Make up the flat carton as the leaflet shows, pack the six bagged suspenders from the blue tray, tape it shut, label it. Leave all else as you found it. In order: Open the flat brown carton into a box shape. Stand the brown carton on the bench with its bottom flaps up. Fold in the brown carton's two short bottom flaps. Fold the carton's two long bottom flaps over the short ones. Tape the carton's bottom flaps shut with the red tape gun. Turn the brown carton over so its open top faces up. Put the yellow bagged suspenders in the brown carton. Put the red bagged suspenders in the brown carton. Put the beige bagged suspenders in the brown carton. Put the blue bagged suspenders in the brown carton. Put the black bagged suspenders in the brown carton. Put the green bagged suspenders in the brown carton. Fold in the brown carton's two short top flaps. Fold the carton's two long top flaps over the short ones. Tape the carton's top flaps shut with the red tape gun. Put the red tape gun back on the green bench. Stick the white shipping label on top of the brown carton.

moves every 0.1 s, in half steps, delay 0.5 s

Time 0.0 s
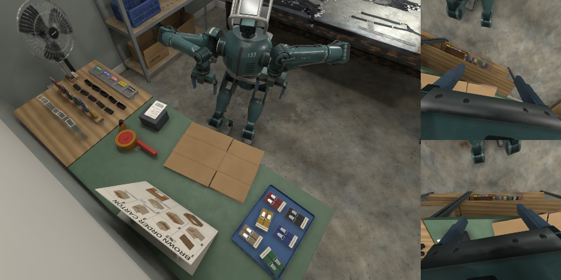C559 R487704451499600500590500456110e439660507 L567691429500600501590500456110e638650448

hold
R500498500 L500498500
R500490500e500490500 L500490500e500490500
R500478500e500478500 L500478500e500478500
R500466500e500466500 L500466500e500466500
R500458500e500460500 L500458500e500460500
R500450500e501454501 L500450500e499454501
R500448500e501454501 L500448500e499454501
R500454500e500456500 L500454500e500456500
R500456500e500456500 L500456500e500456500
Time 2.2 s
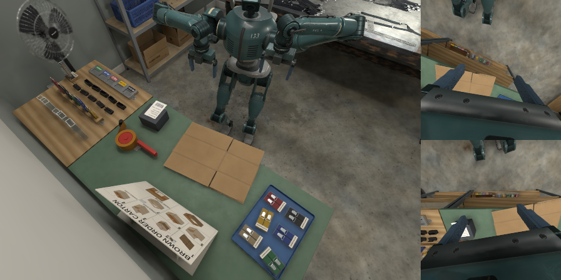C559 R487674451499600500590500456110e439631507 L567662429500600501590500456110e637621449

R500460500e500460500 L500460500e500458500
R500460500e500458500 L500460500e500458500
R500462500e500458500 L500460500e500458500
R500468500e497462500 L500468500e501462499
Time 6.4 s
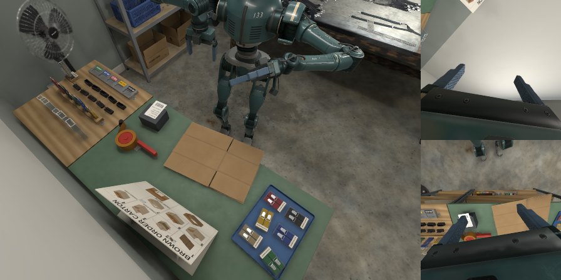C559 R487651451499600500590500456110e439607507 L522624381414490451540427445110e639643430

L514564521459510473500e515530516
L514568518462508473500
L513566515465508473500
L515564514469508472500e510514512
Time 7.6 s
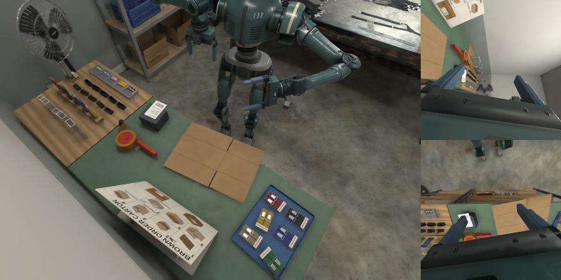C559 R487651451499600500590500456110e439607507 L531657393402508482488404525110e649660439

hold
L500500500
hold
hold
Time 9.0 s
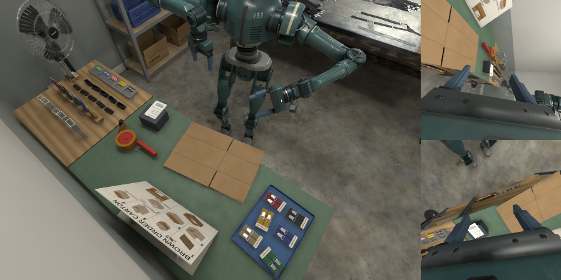C559 R487660449504600499570497428094e437611507 L542675395407535485462413531087e655656445

R497558486505560491500e497514494 L554564509506504467500
R497556486507560490495e497520492 L553562510506502470483
R497558486508562491500e497522492 L554562512507502469500
R497560489508562491494e498522490 L554562512506502467485
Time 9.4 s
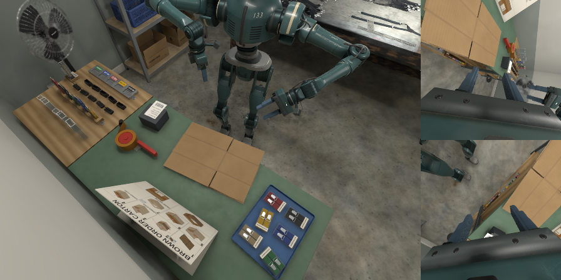C559 R486674446509600497526495404081e435615507 L555690397419558489441424527049e658653448

R498558487509560490500e498522490 L556560510506502467500
R495558487509560490494e500524489 L557564512506502467490
R497558486509560490500e501526487 L566572511507502463500
R497558486512560490495e502526486 L573580512508502459500
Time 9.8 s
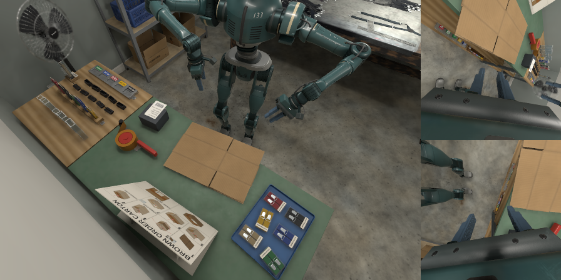C559 R485687443515599496482499402070e434619505 L566703399434575493426438526023e660652449

R495558487512560490500 L571574514508502459500
R495558487512560490497 L561564513507502466500
R495558487514560488500 L536538508503502479500
R498558487515560489500
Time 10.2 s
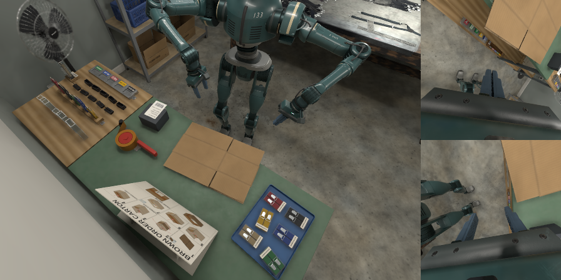C559 R484699440520598495441508419058e434624503 L578716402453588498414455525000e660653449

R498558487515560489500 L500500500
R497558486516560488500
R495558487516558488500
R497554489517554491500
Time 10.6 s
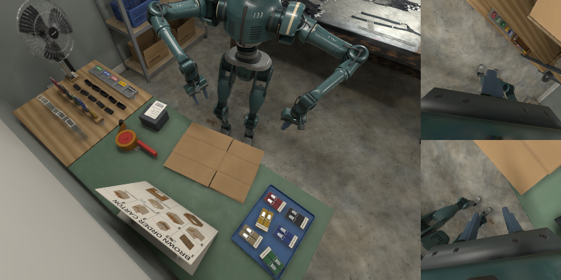C559 R483710438524597494416518448050e434629500 L591730404477597503406477524000e658655448

R497534492511534494500e509516487
hold
hold
hold
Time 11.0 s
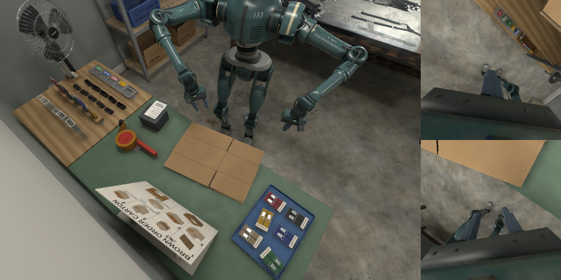C559 R483722435530595492405529491050e435636497 L594733405483598504405483525000e658656447

hold
B506502497
B518507491
B531512484
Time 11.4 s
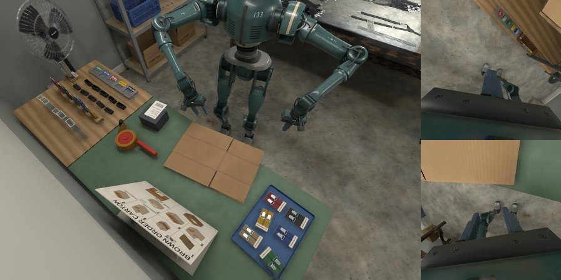C559 R482731433533594492409534523050e437640495 L594733405483598504405483525000e658655447

L500504494 B543516478
B552518474
B558520471
B560522469
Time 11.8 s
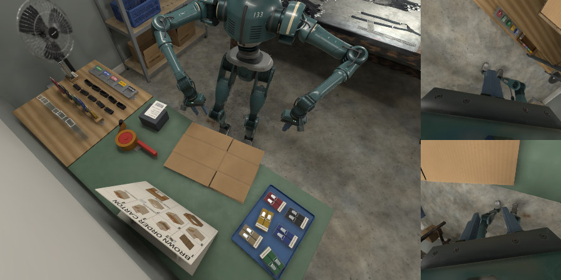C559 R481731432533594491409534523050e437640495 L593732403483598504405483525000e657656446

B561522469
B558521471
B552518473
B543515477
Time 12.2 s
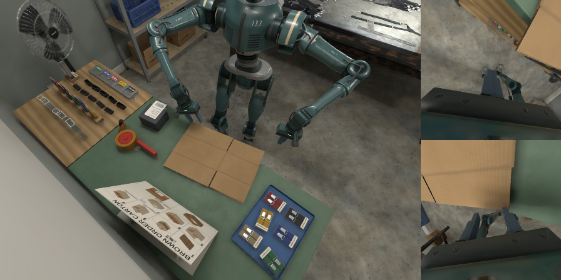C559 R473731417532594489411534529050e433640484 L582733381483598505407483531000e650656423

B533512483
B520508490
hold
hold
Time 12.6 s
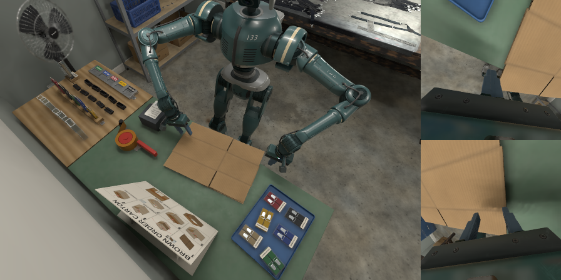C559 R461731400531594487413534536050e426640468 L568733355484598506409483538000e637656388

R502500504 L499500504 B500500500
R502520504500502500500 L490522502500502500500
R500540503500504500500 L482544499
R502544504500504500500 L482548499500502500500
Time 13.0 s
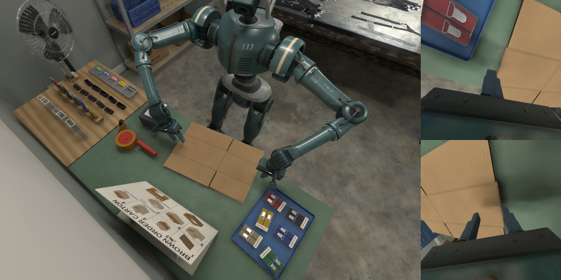C559 R453731389531594486415534541050e421640460 L556733339484598508412483543000e628656368

R503534506 L486538501500502500500
R502528504500502500500 L492528500500502500500
R500520500 L497522500
R500520500
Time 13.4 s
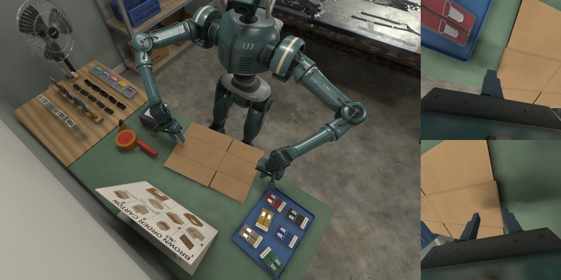C559 R453732390531594485415534541050e421641459 L556734339484598507412483544000e627656367

hold
R500520500
hold
hold
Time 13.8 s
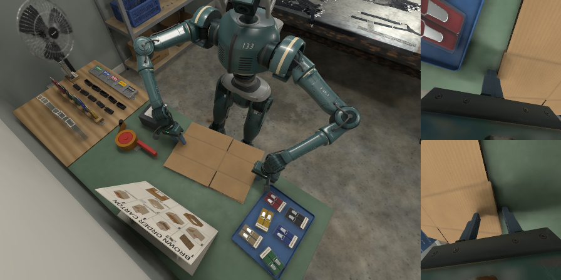C559 R453739391530594484416534543049e421645458 L553742339484598508412483545000e623661365

R501508499 L497512500
R506496497 L496506502
R510488495 L492500503
R512482492 L486498506
R517486491 L482498508
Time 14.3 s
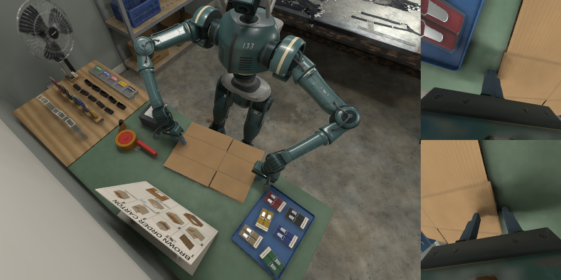C559 R453739391529594484416533543049e421645458 L553742339484598507412483545000e623661365

R521494489 L486500506
R528498487 L489502506
R532498483 L489504506
hold
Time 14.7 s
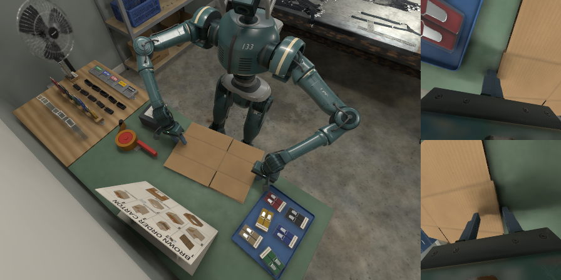C559 R454738390530594485416534543050e421644458 L552742339485599508412483545000e623661365

R525496488
hold
hold
R529492486
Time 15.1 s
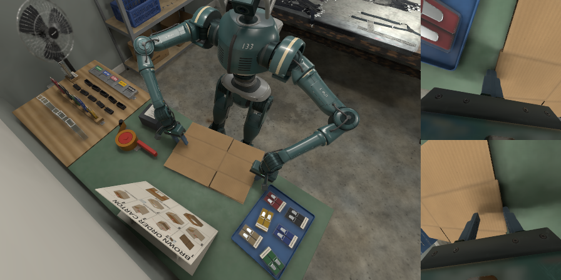C559 R456737389528595485416532544052e422643456 L551742339486599507412485545000e622661365

R535486483
R536478481
R535474483
R529466486
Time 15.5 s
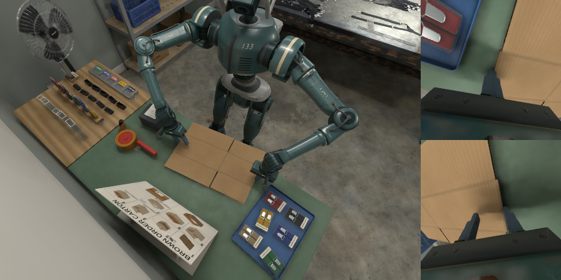C559 R457737389527595486416531544052e423642455 L551742339487599507412485545000e622661365

R525458488
R522450488
R522444488
R525440488
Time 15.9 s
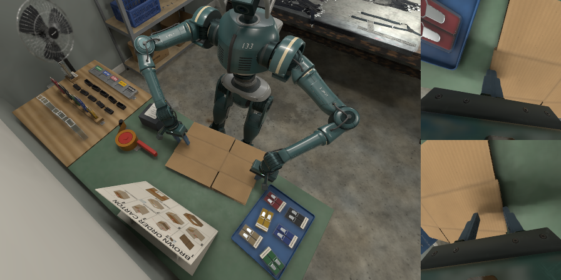C559 R458734388527595486416531544052e424641454 L551740339486599507412485545000e622661365

R526444486
R525464488
hold
hold
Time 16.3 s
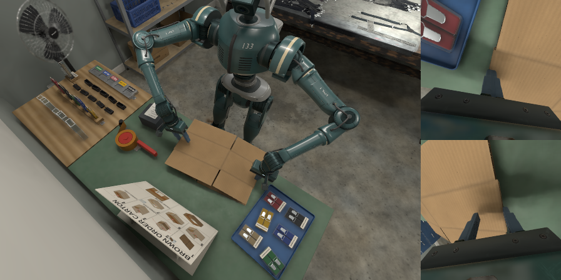C559 R460726387528595486416531544052e424636455 L551740339486599506412484545000e622661365

hold
R517524491
R515546492e504526487
R515558492
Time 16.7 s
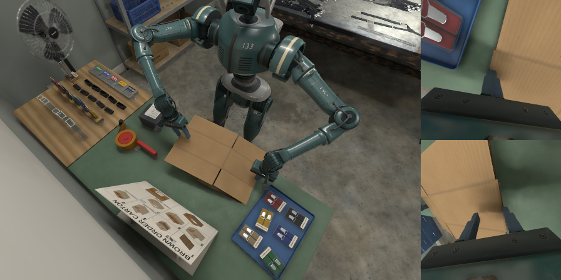C559 R461717386528595485416531544052e423630457 L551740339486599506412485545000e622661365

R512556492
R521548489
R529538486
R529512486
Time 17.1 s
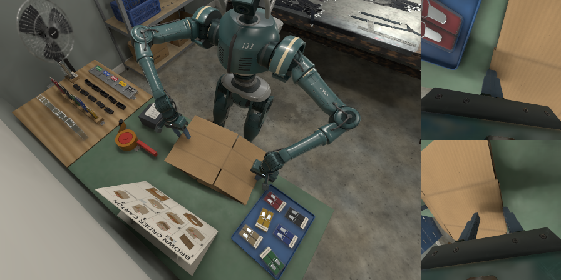C559 R461718386528595485416531544052e423631456 L551740339486599506412484545000e622661365

R524484489495500490507
R519458491
R517446491
R517442491
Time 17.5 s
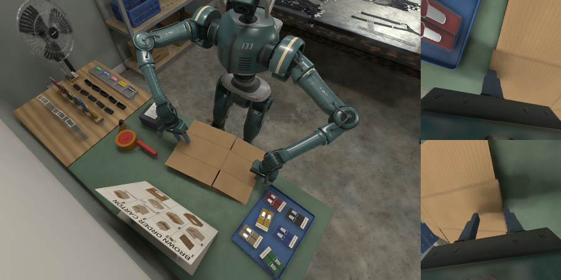C559 R459729387527595486416530544053e424636454 L551740339486599506412485545000e622661365

R518442489
R518462489
hold
hold
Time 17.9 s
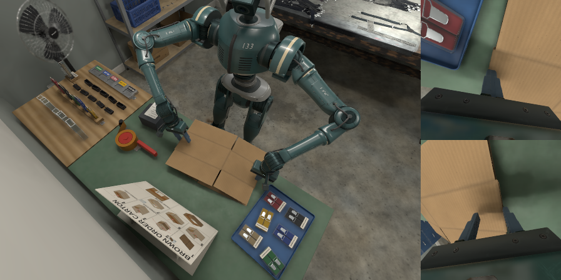C559 R461726387528595485416532544051e424636454 L552740339486599506412485545000e622661365

R511500494
hold
hold
R501522499
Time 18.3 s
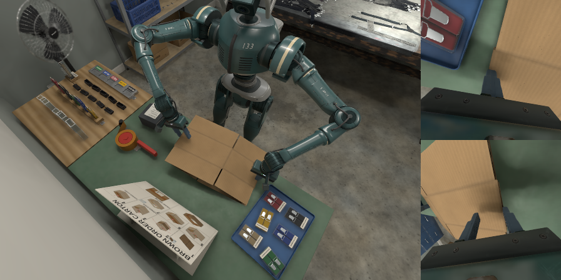C559 R462716386529595485416532544051e424630456 L552740339486599506412485545000e622661365

R492544503
R483556506
R483554506
R490550505
R496546502500500500510
R494542500
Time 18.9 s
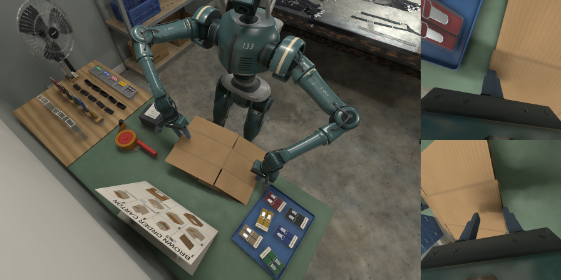C559 R462718386529595485416533544051e423631457 L551740339486599506412485545000e622661365

R489538503
R481526509500500500489
R475512512
R478504509
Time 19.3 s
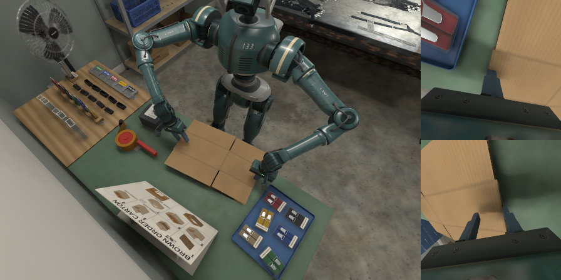C559 R458730388530594484417534544050e422638457 L550740340485599507412483545000e622661365

R485502505
R492502503 L500514506
L504512504
L511510500
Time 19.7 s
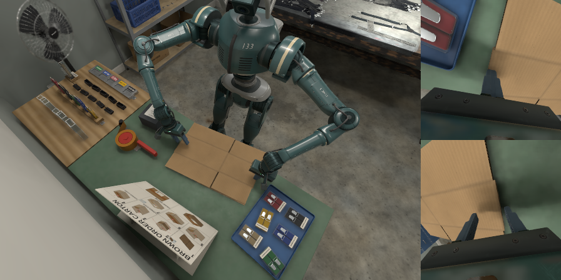C559 R456736389530594484416534543054e422643457 L550741340485599507412483545000e622661365

L517508496
L517506496
hold
hold
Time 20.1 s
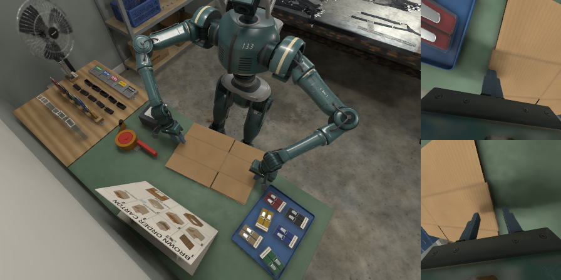C559 R453736391530594484417534543049e420643460 L550741340484599507412483545000e622661365

hold
R510500493 L499508504
R519500488 L493510507
R525500488e509496484 L489510509
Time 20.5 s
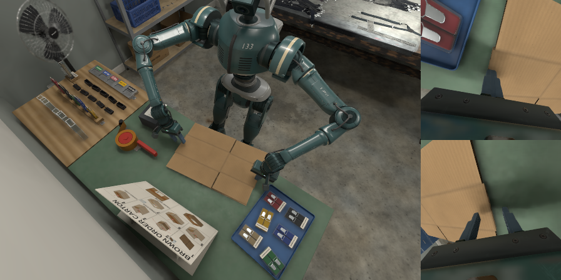C559 R453736391530594484417534543049e420643460 L551740339484598508413482545000e623661365

R521500489e512494484 L490512507
R519500488e511496483
R518502489e508498488 L496514504
R511502494e505500491
hold
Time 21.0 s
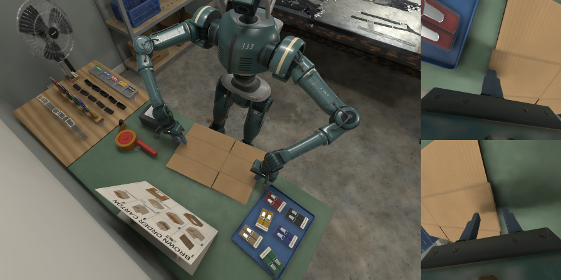C559 R455736389530594484416534543049e421643458 L551740340484598507412483545000e622661365

hold
hold
hold
R512502492
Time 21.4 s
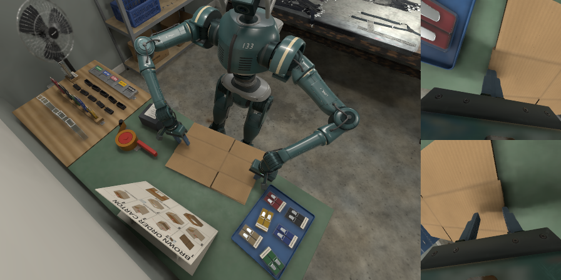C559 R458736388529594484416533544050e423642455 L550741340485599507412483545000e622661365

R521502489
R529500486
R535500483 L496514504
R526500486
R522496488
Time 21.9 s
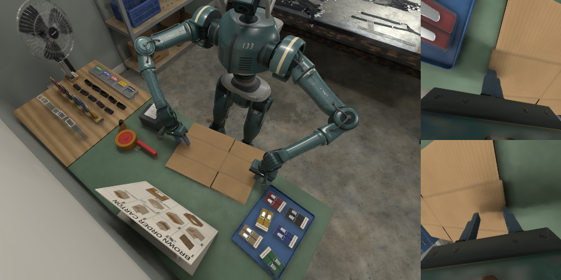C559 R459736387529594484416533544050e424642454 L550741340485599507412483545000e621661365

R515490489
R510482493499500499500
R500474497
R493466502
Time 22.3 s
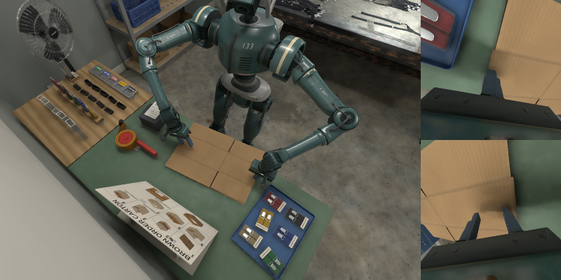C559 R464735385529594485416533543049e425642452 L549741340484599507413483545000e621661365

R489456503
R490448502
R496446502
R501450499
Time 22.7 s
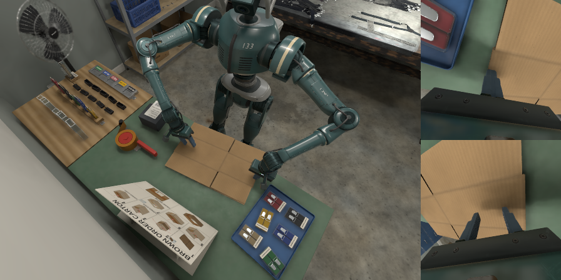C559 R467733384530594484416534543049e427641450 L549741340484598507413483545000e621661365

R503468497
hold
hold
hold
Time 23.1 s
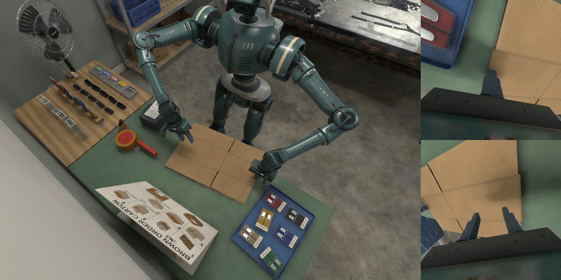C559 R465724384530594484417534543049e425635453 L549741340484598507413483545000e621661365

hold
hold
R500504497
hold
R500502497
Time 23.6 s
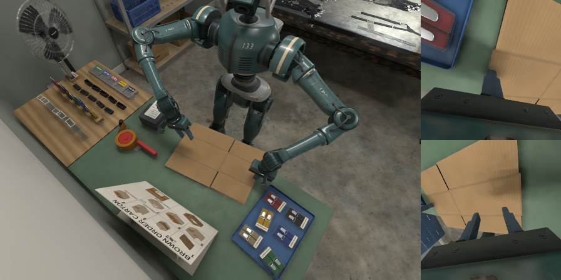C559 R465717384530594484417534543049e424631455 L549741340484598507413483545000e621661365

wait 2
R469528513
R442554528
R428568534
R438564530
R467552516
R494540503e504514493
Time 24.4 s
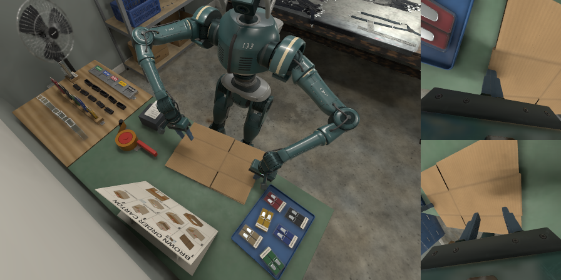C559 R465718384530594484417534543049e424632455 L549741340484598507413483545000e621661365

R508528494e508508486
R508520494
hold
R500504497
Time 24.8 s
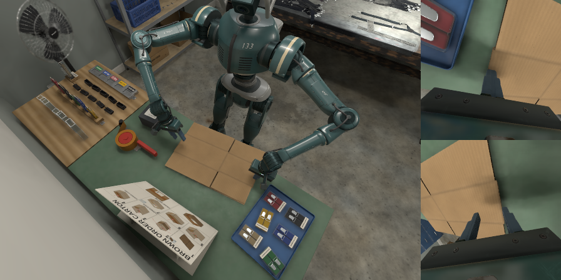C559 R453730390531594484417535543049e420640461 L549741340484599507413483545000e621661365

hold
hold
L504514501
L507512501
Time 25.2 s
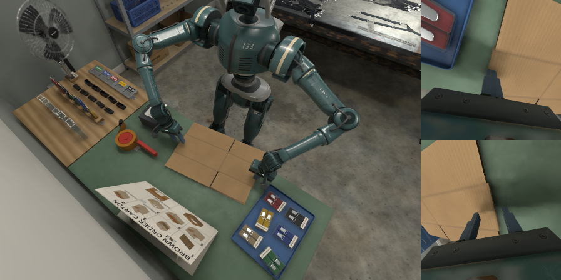C559 R453736391531594484417534543049e421643459 L549741340484598507413483545000e621661365

L514510497
L520506493
L520506493
hold
hold
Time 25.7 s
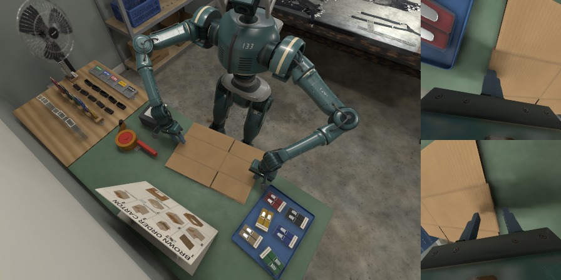C559 R453736391530594484417534543049e421643459 L549741340484598507413482545000e622661365

hold
hold
hold
R500500500
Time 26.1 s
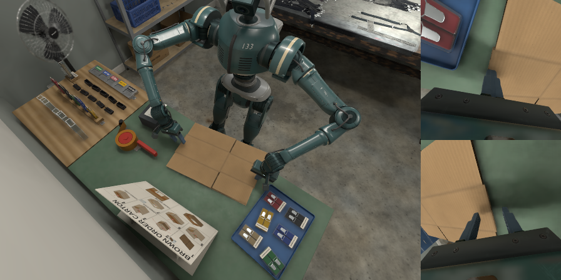C559 R453737390530594484417534543049e421643459 L551740339484598508413482545000e623661365

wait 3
R511502494 L497508503
R521502489 L490510507
R525502488 L488510508
R521502489 L490512507
R521502489
R518502489 L496514504
R517500491
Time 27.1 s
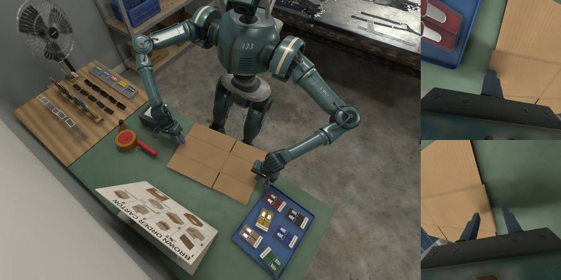C559 R453736391530594484417534543049e421643459 L552740339484598508413482545000e623661365

L496514504
hold
hold
R525498488
